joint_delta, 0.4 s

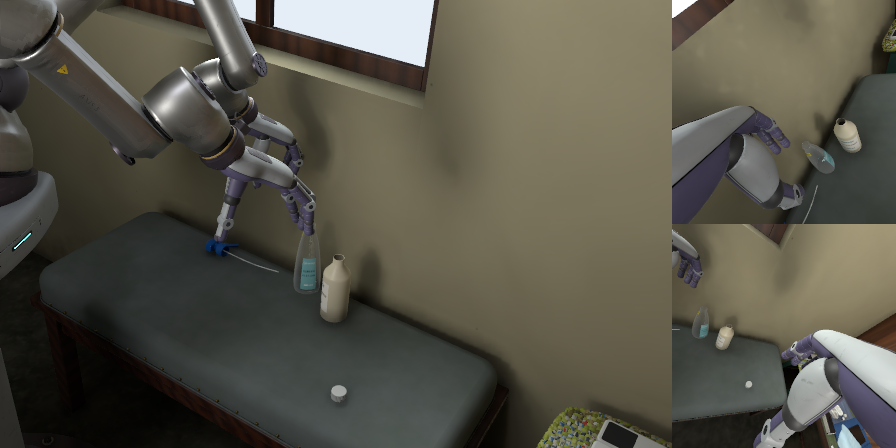R joints -33 50 106 -102 9 86, 519 149 418, 0 0 -100, 74 67 0, 106, tips 16 -12 136, 28 115 137, 6 116 138, -18 116 134. L joints 30 32 116 54 -27 -51, 411 505 297, 0 0 -100, -71 -70 1, 56, tips 17 -15 137, 26 -87 138, 5 -87 138, -15 -87 134. Camera 832 -688 989, -19 82 -53, 96 27 7

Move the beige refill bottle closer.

R500500500501499499500 L469650289656501371491t500496499i499505500m500504500r500505500
